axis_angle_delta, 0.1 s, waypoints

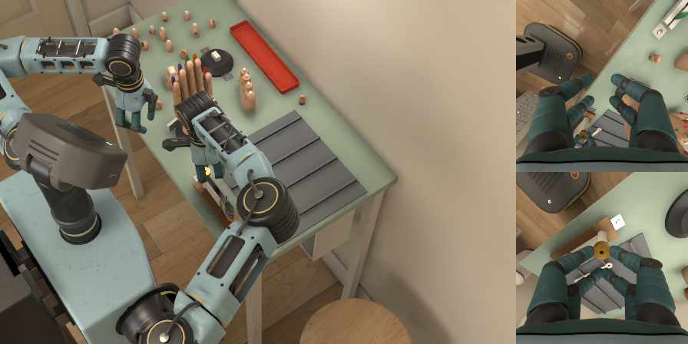R 389 142 863, 7 -5 -100, 56 83 0, 17, tips 19 -16 130, 19 16 131, -19 5 130, -19 -4 130. L 319 335 900, 0 0 -100, 84 54 0, 23, tips 19 20 131, 19 -20 131, -19 -20 131, -19 19 131. Base. Camera -35 -615 2227, 31 43 -85, 80 -59 -1

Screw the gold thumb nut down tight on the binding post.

right position: -0.5 -0.5 0.0; rotation: -0.02 0.00 -1.00 20.1; gripper: 0.2; thumb: 0.0 2.0 -0.9; index: 0.0 -3.4 -2.0; middle: 0.0 -2.9 -2.0; ring: 0.0 3.1 -2.2
left position: 0.0 0.0 0.0; rotation: 0.04 0.06 -1.00 0.5; thumb: 0.0 0.0 0.0; index: 0.0 0.0 0.0; middle: 0.0 0.1 0.0; ring: 0.0 0.0 0.0
base: 0.0 0.0 0.0
